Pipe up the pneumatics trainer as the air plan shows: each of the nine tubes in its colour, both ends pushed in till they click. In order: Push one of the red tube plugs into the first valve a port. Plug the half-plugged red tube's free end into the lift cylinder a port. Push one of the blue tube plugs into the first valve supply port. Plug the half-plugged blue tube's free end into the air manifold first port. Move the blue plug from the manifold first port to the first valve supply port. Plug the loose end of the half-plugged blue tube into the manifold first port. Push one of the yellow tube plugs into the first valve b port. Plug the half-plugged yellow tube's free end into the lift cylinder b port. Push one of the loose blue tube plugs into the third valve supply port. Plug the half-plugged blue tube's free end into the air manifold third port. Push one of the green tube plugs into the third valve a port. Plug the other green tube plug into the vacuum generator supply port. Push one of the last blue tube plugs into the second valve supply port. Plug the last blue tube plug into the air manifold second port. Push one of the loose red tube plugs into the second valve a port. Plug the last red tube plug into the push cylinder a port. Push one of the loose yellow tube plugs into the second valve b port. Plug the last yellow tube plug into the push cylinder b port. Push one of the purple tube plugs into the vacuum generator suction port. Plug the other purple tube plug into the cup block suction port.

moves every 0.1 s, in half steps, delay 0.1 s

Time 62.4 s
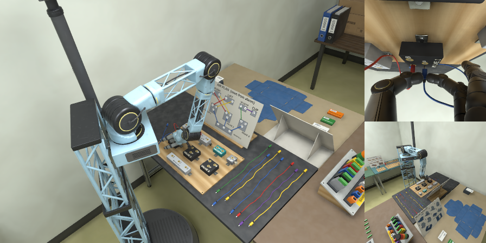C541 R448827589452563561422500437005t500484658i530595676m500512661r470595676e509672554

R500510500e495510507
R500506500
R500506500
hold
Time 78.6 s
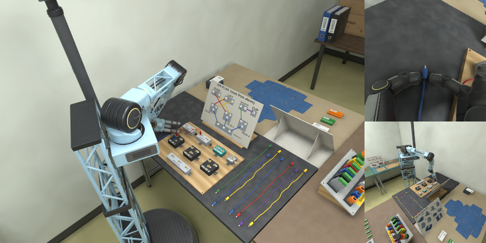C541 R429844637540572557590482460016t500479657i530623659m500519660r470626656e464698588

hold
Rr500498502
hold
Rr500497502
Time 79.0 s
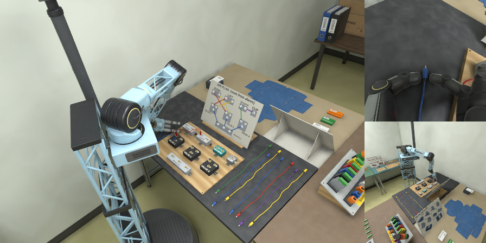C541 R429844637540572557590482460016t500479658i530623659m500519660r470625656e464698588

Rr500499501
Rr500498502
R502500500502500502500t500500501i500502498m500499500
Rt500504500m500496500r500499501
Rt500505500m500495500
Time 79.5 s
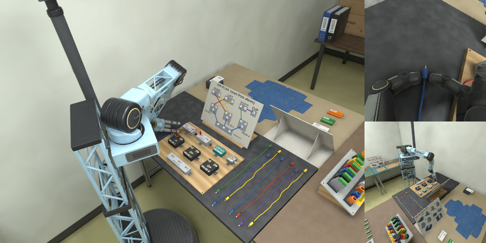C541 R429844637540572557590482460016t500479658i530622659m500519660r470626656e464698588

Rt500505500m500495500
Rt500504500m500495500
Rt500504500m500495500
Rt500501500m500498500
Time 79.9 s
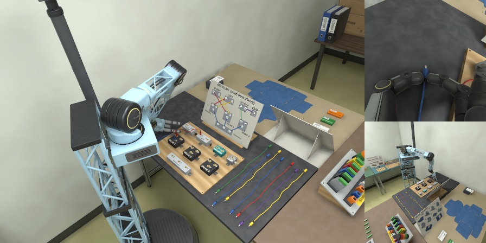C541 R429844637540572557590482460005t500484658i530622659m500513661r470626656e464698588

Rt500503497i500502498m500493496r500498502
Rt500508494i500498501m500485491r500495505
Rt500513492i500495504m500478486r500491508
Ri500493506r500491508
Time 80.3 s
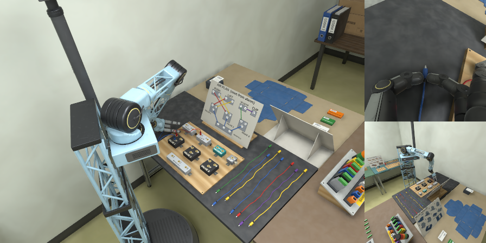C541 R429844637540572557590482460005t500484658i530616664m500513661r470625657e464698588

R500494500i500494504r500491508
R500486500t500514491i500496503r500490508
R500468502i500496503m500478486r500490508
R500448500i500495503r500492506
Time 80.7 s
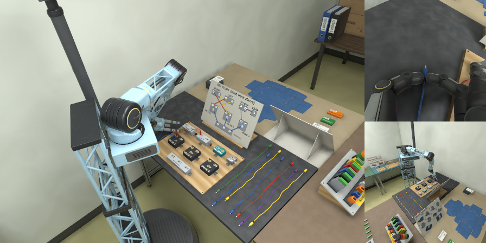C541 R429842637540572557590482460005t500484659i530611668m500512661r470617664e465697588

R500422500500502498500t500512493i500497502m500481489r500492505
R499402496497502493500t500509495i500498501m500486492r500492505
R494398476487506481500t500510494i500497502m500484491r500493504
R492406447474512464500t500512493i500498501m500482489r500493504
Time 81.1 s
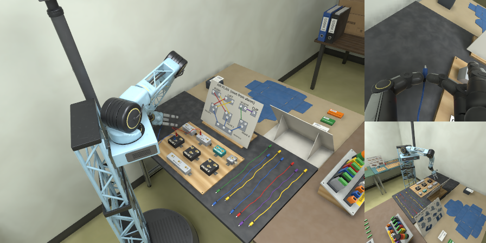C541 R429825636542572556589479460004t500484659i530607671m500512661r470607671e467684588

R490422425462514456500t500513492i500498501m500480487r500494503
R490436415452512454500t500514491m500478485r500495503
R495450411443506456500i500498501r500496502
R496464414438502463500i500497501r500497501
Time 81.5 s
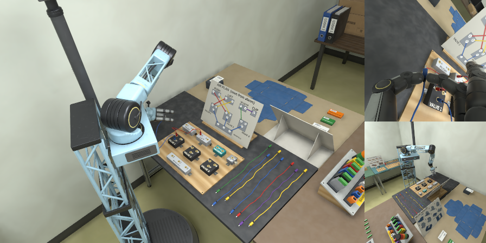C541 R428810620566568533575444465004t500484659i530604672m500512661r470600674e453671594

R500474418434496471500e463494511
R503484423433490479500i500497501r500498501e480500506
R506490426433484487500i500495502r500497501e491504502
R507496430432478491500
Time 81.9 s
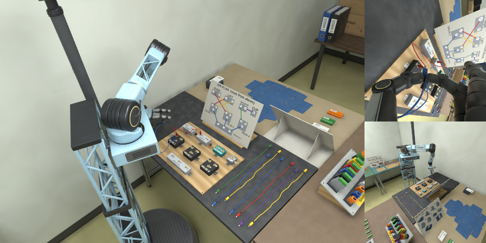C541 R428804601577564505563423506004t500484659i530599674m500512661r470596676e444668597

R509498432434474495500i500495502
R511500433437472500500
R513502433438468502500
R515502436440464503500
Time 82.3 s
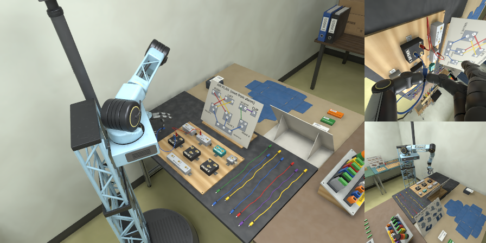C541 R430804587578562494556435552004t500484659i530595676m500512661r470594676e445668597

R517500436444460505500
R519500434448458506500e513502496
R524500431450454505500
R524502429452452505500
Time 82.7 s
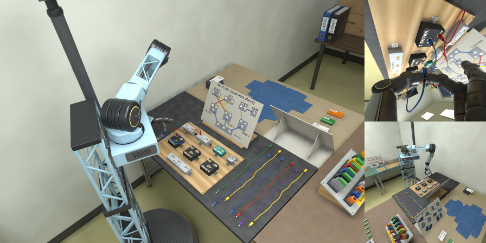C541 R435804574578562494535464586004t500484659i530594676m500512661r470594676e446668596

R522510427456450504500
R527520426461448503500
R527542432465450501500
R521570445473458501500
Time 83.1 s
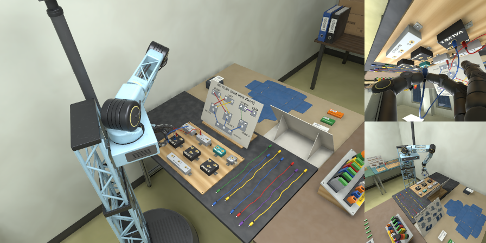C541 R440809559577563505500492600004t500484659i530594676m500512661r470594676e442673598

R514582462482472500500e475586505
R506574481490484500500e485574501
R503554493e494554497
R503534496500498500500e496534497
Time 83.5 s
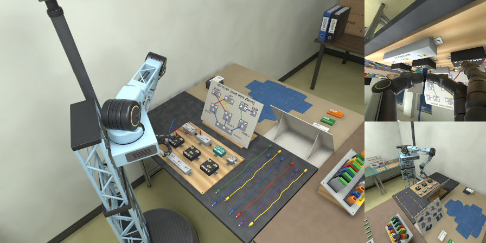C541 R442824554577563510486502599004t500484659i530594676m500512661r470594676e438689598

R500518500
Rt500511494i500499501m500483490r500499500
R500500500500500502500t500507496i500498501m500488494r500498501
Ri500499501r500499500
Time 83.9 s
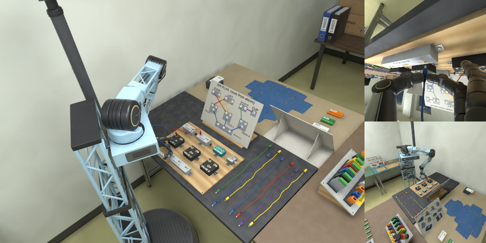C541 R442827554577563510486501599004t500484659i530594677m500512661r470593677e437691598

R500500500r500501500
Ri500501500
hold
hold
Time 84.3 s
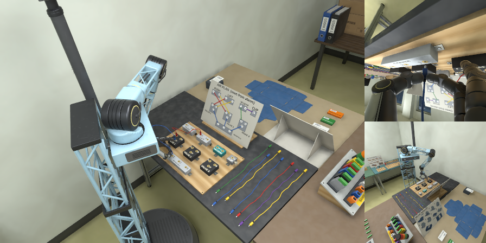C541 R442827554576564510486501599004t500484659i530594677m500512661r470594676e438691598

hold
hold
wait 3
R500502498500500502500
R498504498
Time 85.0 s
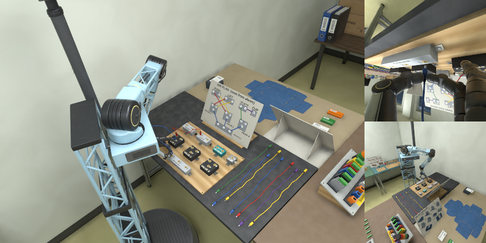C541 R442827554576564510486501599004t500484659i530594677m500512661r470594677e438691598

R498504498500500502500
R498506498500500502500
R500508500
R500510500
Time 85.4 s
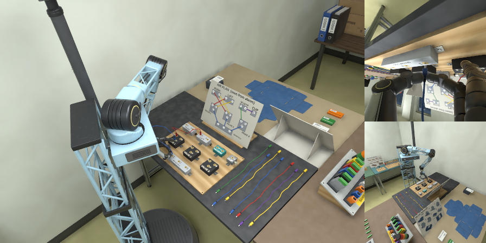C541 R442828554575565510485502599004t500484659i530594677m500512661r470594677e438692598

R500510500
R500510498
hold
R500506500t500508495i500500499m500487492
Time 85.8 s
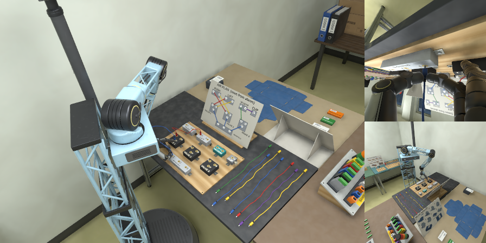C541 R442830554575565510486502599004t500484659i530594677m500512661r470594677e438693598

Rt500510494m500484490
R500506498t500511494m500482489
R502506498t500512493m500481488
R502508498t500514492m500479486
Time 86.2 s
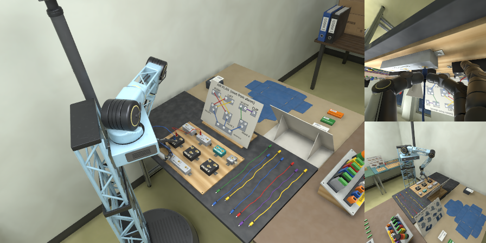C541 R442830554575565510486502599004t500484659i530594676m500512661r470594677e438694598

R500508498t500514491m500478485
R500510498
hold
hold
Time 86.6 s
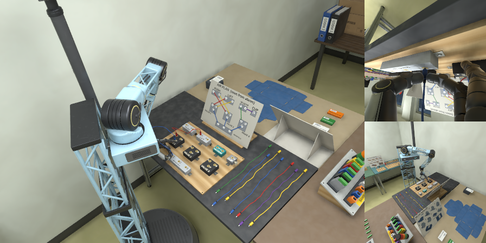C541 R442831554575565510486501599004t500484659i530594676m500512661r470594677e437694598

hold
hold
hold
hold
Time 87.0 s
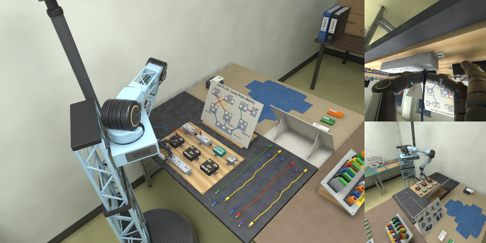C541 R442832554575565510486502599004t500484659i530594676m500512661r470594677e437695597

R502500500t500509495m500486492
R502498500t500502499m500497499
R502496500t500499500m500501500
R500494500
R502496498499498504500t500498500m500502500
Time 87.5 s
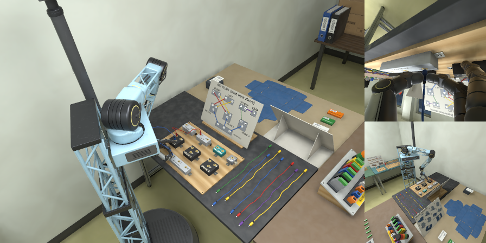C541 R442831554575565510486502599005t500484659i530594676m500512661r470594677e438694598

R504500499500498510500t500498500
R508502502499500514500t500496499i500513493m500505499r500514493
R510502502499500514500t500498499i500517491m500504499r500520489
R510500502500500512500i500521488r500519489
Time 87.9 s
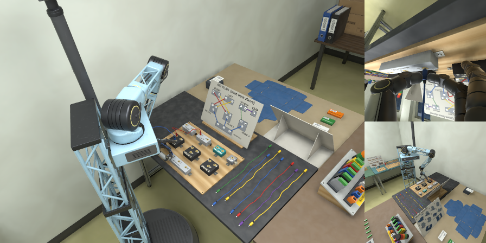C541 R443831554571570510485501599011t500481659i530601673m500516661r470602673e443690597

R506500499500500510500i500516489m500501500r500514490
R502500500501500506500i500510493r500508493
Rr500505496
Rr500502498
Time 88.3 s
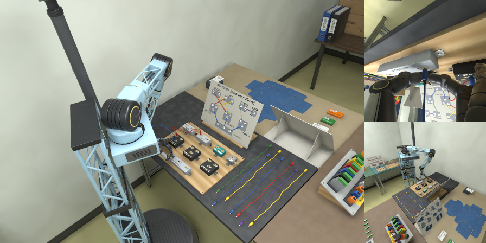C541 R444831554566574510484500599013t500481658i530621661m500517660r470616664e447688596

hold
Rr500502498
Rt500502500i500503497m500498500r500509492
Rt500505500m500495500
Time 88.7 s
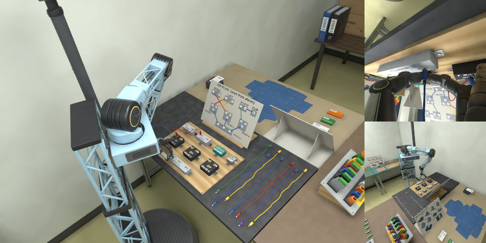C541 R444831554566574510484500599013t500481658i530621660m500517660r470615665e447688596

Ri500503497m500495500
Rt500499500m500498500
Rt500503497i500498502m500493495r500503497
Rt500508494i500493506m500485490r500499500
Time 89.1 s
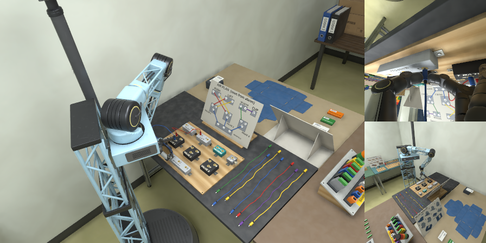C541 R444831554566574511484500599009t500482658i530624657m500515661r470620661e447688596

Rt500513492m500480487r500496503
R500500500t500512493i500492506m500482489r500495504
R500502500t500512493i500492506r500496503
R500504500i500492506m500482489r500497502
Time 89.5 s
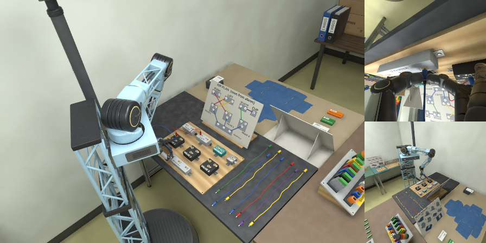C541 R444832554566574510485500599006t500483657i530617663m500513659r470612667e447688596

R500506500i500492505
R500508500i500492505r500499500
R502510500i500492505m500481490
R502514500t500512494i500492505r500502499
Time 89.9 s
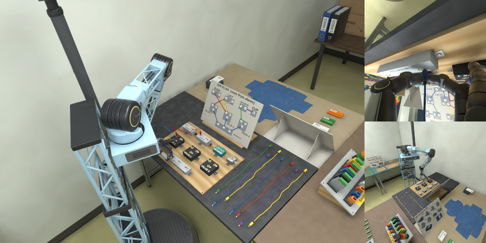C541 R444832554566574510484500599006t500484657i530606671m500513659r470605672e447688596

R502516500
R502516500
R500514500
hold
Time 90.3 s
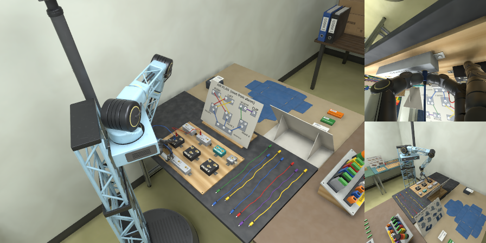C541 R444833554566574510485500599006t500484657i530599675m500513659r470606671e446689596

hold
hold
hold
R502508502t500506497m500490495r500501500
R502506502t500499500m500499500
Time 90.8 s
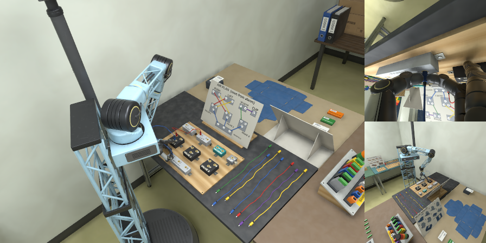C541 R444834554566574511484500599006t500484657i530599675m500513659r470607671e446690596

Rm500501500
R502504500r500500501
Rt500499500m500501500r500498501
R500498500m500502500r500499501
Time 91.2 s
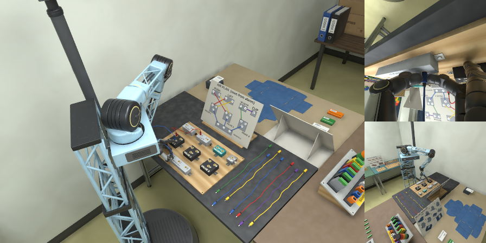C541 R444834554566574510484500599008t500482657i530599675m500514659r470607671e446690596

R500490500t500497500m500504500
R500480500500500502500t500497500e513480498
R498462500497500507500t500497500m500502500r500503498e525454495
R496444499495502513500t500499500i500508495r500508495
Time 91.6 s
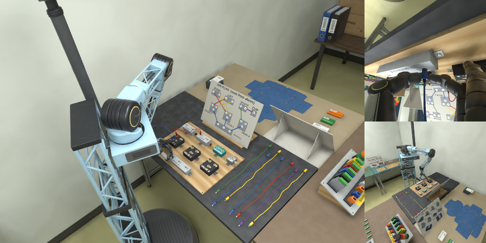C541 R444831554565575510484500599015t500479657i530599675m500517659r470605672e447688596

R494434499491502523500t500500501i500515491m500501501r500512492
R494432499490502533500i500515490r500509494
R496436501486504540500i500513490r500512491e605366441
R496446501483504548500i500510492e615368421
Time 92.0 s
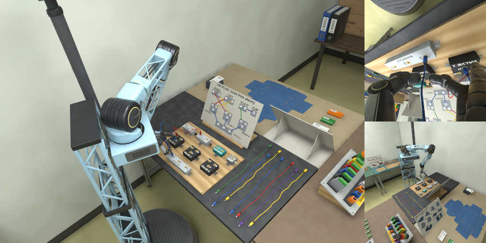C541 R442818554551586505485503599016t500479658i530613666m500518660r470614666e458668592

R496458499482504551500i500509492m500501500r500508493e613376410
R500466500481504553500i500506495r500505495e595388408
R506474499482508551500e583410410
R514476501488520532500r500502498e551436435
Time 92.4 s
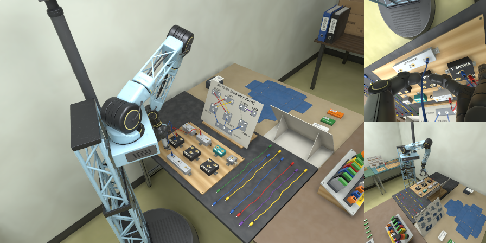C541 R441810554519598492485511598017t500479658i530623658m500519660r470623658e479643576

R523476498493534507500e519460467
R531478496495544483500e498478491
R546482495498552467500
R567492493502554460500
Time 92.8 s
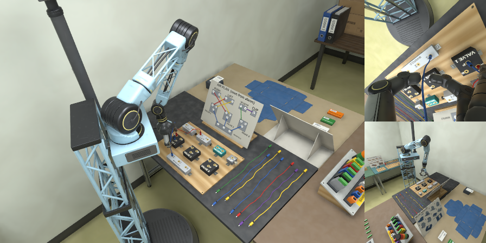C541 R446805553515597484510515598017t500479658i530624657m500519660r470625657e485634567

R585498494504554458500
R597502494506552456500
R603500494506552456500
R609500495511550455500i500502498
